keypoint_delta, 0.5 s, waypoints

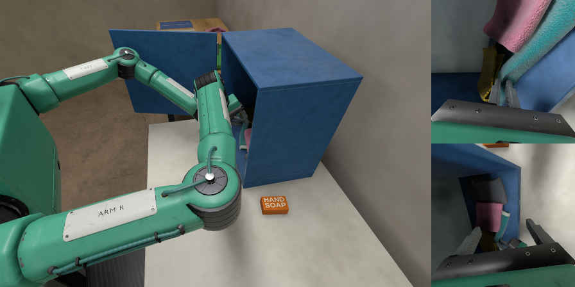R 67 511 610, 41 90 13, -86 43 -29, 96. L 120 641 803, 80 50 33, -45 87 -21, 11. Base. Camera 725, 0 70 72, 100 0 0

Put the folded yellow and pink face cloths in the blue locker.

R499500500501500500501500500 L500503500503495501499503499 B500500500
